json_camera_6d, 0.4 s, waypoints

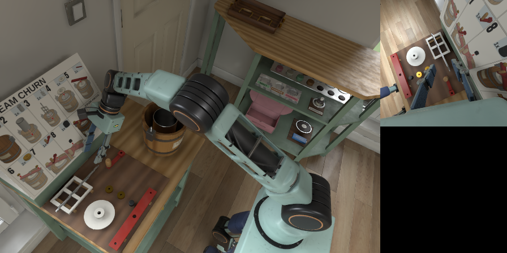R -333 88 883, -44 78 45, -75 -59 29, 50. Base. Camera 1749, 16 -60 -78
{"arm": {"position": [-0.333, 0.088, 0.883], "rotation": [-0.495, 0.212, -0.842, -0.750, -0.595, 0.291], "gripper": 0.050}, "base": [0.000, 0.000, 0.000]}

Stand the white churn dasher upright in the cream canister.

{"arm": {"position": [-0.366, 0.143, 0.930], "rotation": [-0.350, 0.325, -0.878, -0.868, -0.464, 0.175], "gripper": 0.046}, "base": [0.000, 0.000, 0.000]}
